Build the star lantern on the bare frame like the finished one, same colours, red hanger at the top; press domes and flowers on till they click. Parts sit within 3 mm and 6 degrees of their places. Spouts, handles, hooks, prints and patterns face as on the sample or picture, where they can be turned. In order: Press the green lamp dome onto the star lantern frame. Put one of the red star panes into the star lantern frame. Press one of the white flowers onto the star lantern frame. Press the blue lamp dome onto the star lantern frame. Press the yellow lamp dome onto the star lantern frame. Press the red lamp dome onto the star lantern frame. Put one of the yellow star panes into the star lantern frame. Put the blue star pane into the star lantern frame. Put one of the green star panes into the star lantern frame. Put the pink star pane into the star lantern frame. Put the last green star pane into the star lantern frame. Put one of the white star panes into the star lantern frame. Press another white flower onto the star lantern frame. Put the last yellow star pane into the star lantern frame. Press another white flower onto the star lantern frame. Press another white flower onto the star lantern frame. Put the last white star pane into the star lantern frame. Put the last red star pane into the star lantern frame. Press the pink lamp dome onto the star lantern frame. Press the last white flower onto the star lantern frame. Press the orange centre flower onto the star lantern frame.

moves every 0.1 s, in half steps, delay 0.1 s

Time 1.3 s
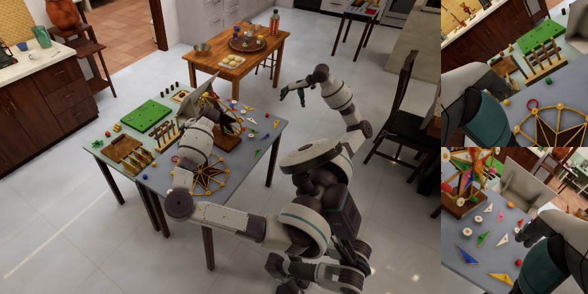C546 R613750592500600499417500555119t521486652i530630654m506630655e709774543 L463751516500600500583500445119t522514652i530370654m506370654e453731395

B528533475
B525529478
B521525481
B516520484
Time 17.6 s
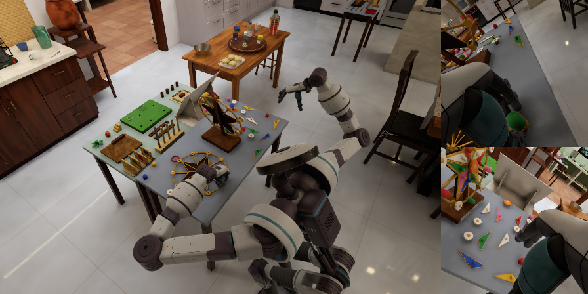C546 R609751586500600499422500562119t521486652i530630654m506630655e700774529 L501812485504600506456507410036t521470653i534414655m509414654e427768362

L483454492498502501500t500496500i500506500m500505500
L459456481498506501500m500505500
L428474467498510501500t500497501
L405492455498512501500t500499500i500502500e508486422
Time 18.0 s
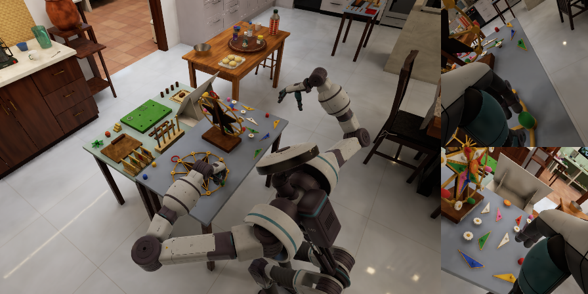C546 R610751587500600499422500562119t521486652i530630654m506630655e700774529 L493804481503600505453506412026t521466653i534419655m509419654e427764356

L398498451498514501500t501490497i499506498m500505498
L399494455499514502500t500498500i500501500m500501500
L402494456497512503500t500502501i500498501
L402496456497512503500i500497501m500498501e512494449
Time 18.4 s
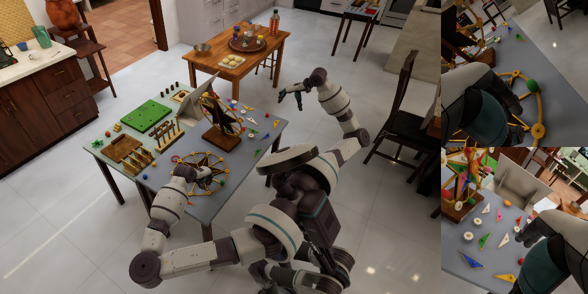C546 R609751586500600499422500562119t521486652i530630654m506630655e700774529 L472803471503600504444505417021t521463653i533421655m509421654e429763340

L402498456498514501500e512496450
L402504456500514500500e512498457
L403510456500514500500
L416516462498512501500
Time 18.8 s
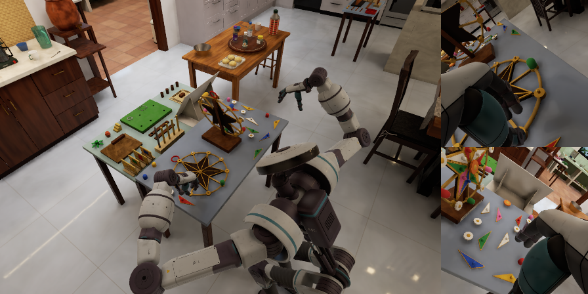C546 R609751586500600499422500562119t521486652i530630654m506630655e700774529 L452804462503600504437505423024t521465653i533420655m509420654e432763331

L438520474498508501500
L467518487498504501500
L486510496
L498502499
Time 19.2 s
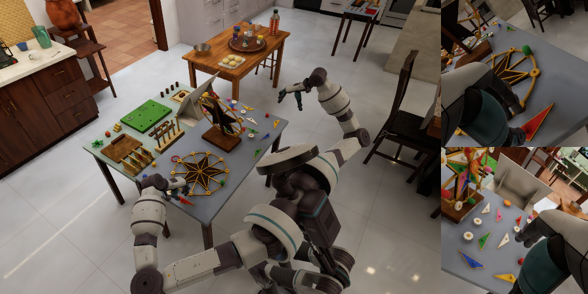C546 R609751586500600499422500562119t521486652i530630654m506630655e700774529 L444807458503600504434505425024t521465653i533420655m509420654e433765329

hold
hold
L501514502
L501528502
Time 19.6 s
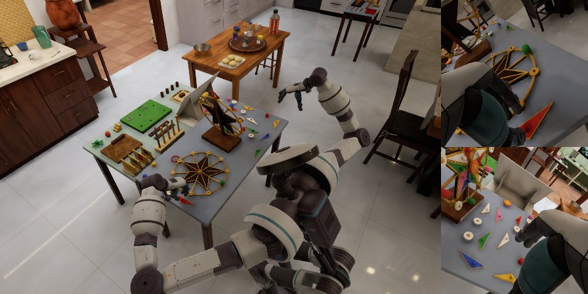C546 R609751586500600499422500562119t521486652i530630654m506630655e700774529 L444807458503600503434504425024t521465653i533420655m509420654e433765329

L500536500
L500534500e501506498
L500528500
L500520500
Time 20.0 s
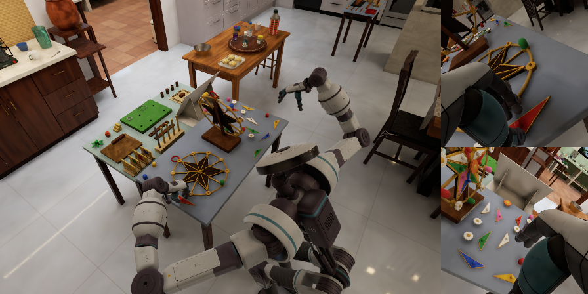C546 R609751586500600499422500562119t521486652i530630654m506630655e700774529 L444814458503600503434504425024t521465653i533420655m509420654e433767329

L500510500
hold
hold
Lt500495500i500504500m500503500
Lt500494500i500506500m500505500
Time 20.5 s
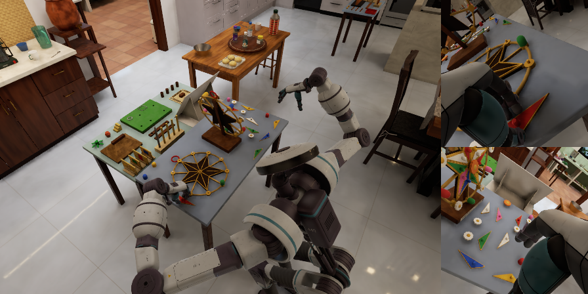C546 R609751586500600499422500562119t521486652i530630654m506630655e700774529 L444816458503600503434504425022t521464653i533421655m509421654e433767329

Lt500494500i500506500m500505500
Lt500495500i500506500m500505500
Lt500495500i500506500m500505500
Lt500495500i500506500m500505500
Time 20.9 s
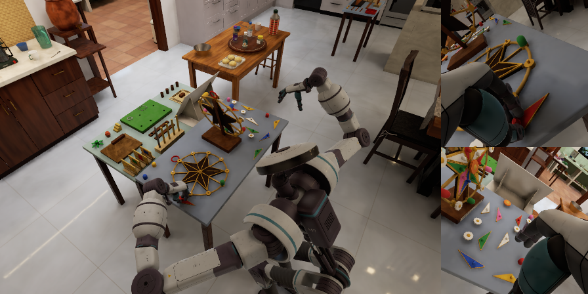C546 R609751586500600499422500562119t521486652i530630654m506630655e700774529 L444816458503600503434504425008t522456653i533429655m509428655e433767329

Lt500495500i500506500m500505500
Lt500500499i500501500m500505500
Lt500496499i500503499m500501499
Lt501491497i499504498m500502498
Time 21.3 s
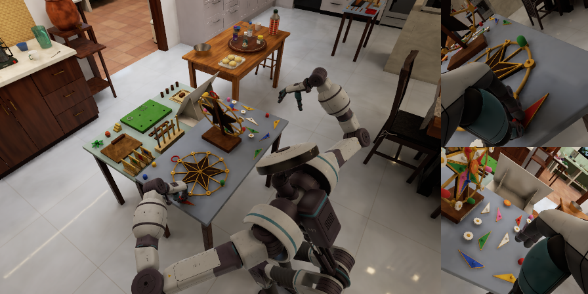C546 R609751586500600499422500562119t521486652i530630654m506630655e700774529 L444815458503600503434504425004t521456654i534432655m509431655e433767329

hold
hold
Li499505498m500504498
hold
